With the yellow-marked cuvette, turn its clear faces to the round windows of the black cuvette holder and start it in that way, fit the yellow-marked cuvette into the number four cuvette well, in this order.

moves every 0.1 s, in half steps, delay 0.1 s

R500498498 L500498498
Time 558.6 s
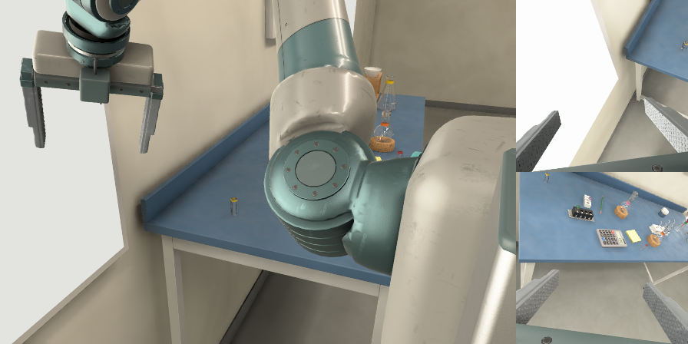C524 R630564420464562569563462567128e713577347 L445553396470584546594517530128e517477428

B500496500
B500485500
R503498495 B500471500
B500457500
B500447500
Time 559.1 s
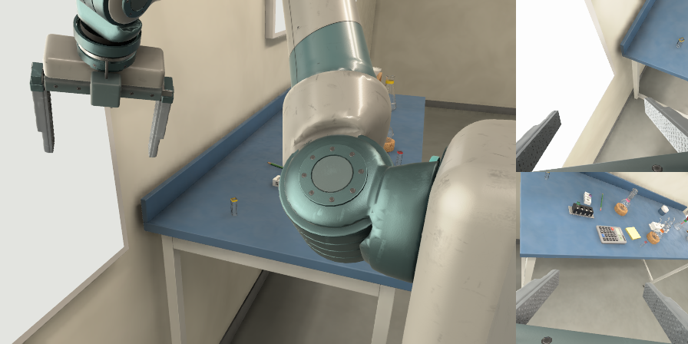C524 R636564417464563569563462568128e718577344 L451553393471584545594517530128e522477425

L507494492 B500441500
B500439500
B500442501
B500448501
B500457500
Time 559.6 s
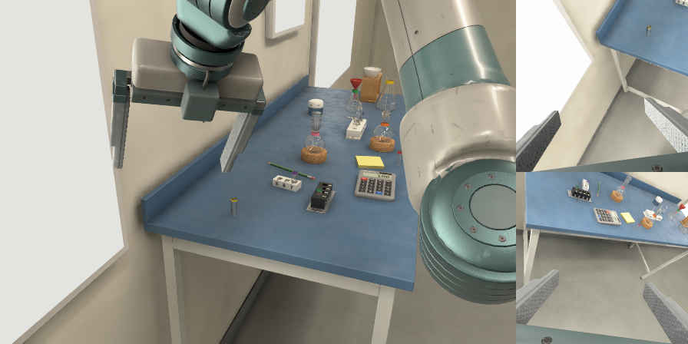C524 R665564402463562569563462568128e744577330 L479552377470584546594517530128e549477411

B500469500
B500484500
hold
hold
hold
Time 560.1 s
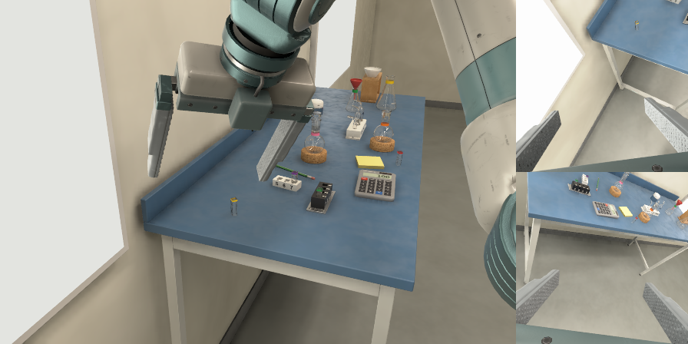C524 R674564396463562569563462568128e757577323 L489552372470584546594517530128e561477404

hold
hold
hold
hold
hold
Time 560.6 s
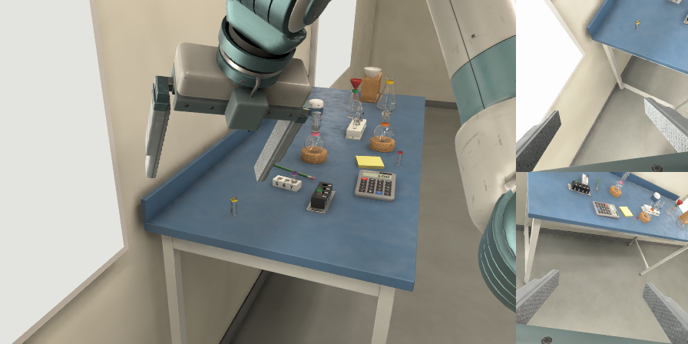C524 R674564396464562569563462568128e756577323 L489552372470584546594517530128e561477404

L496506519502500500490
L496512540504498499480
L497520570
L497526591505496497490
L499532609507496496500
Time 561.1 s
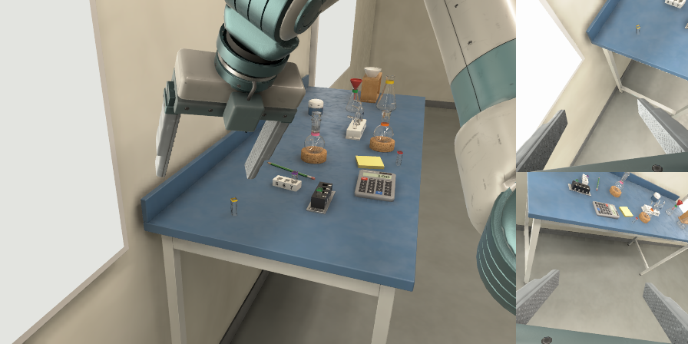C524 R674564396464562569563462568128e756577323 L488554378470583546594516531108e563481407

L503536618509496496490
L508540623509496496500
L513542626510496498490
L517544625510496498500
L521548624510496498490e578574522
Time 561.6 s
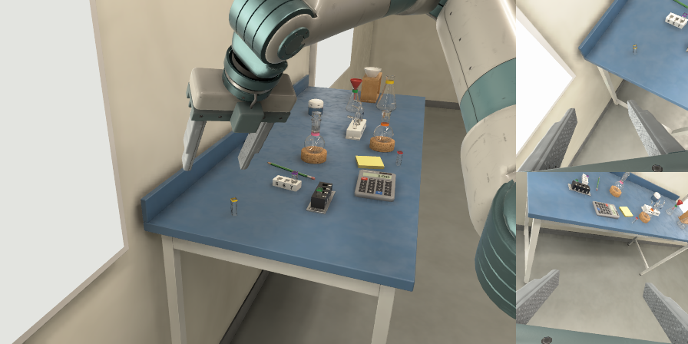C524 R674564397464563569563462568128e756577323 L488563404471582549593512535078e575496416

L522552622509496496500
L524554622511496496490
L523558618511496496500
L525564615511496496490
L526570611509496496500e557574508
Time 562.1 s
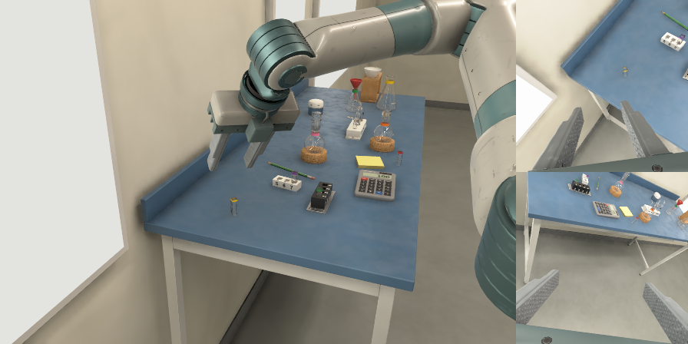C524 R674564397464563569563462568128e756577323 L492574429472580553592507538048e589511421

L526576609509496496490e550572505
L526580603509496496500e544572505
L525584597509496496500e536574505
L523582585e531570503
L520576571508498498500
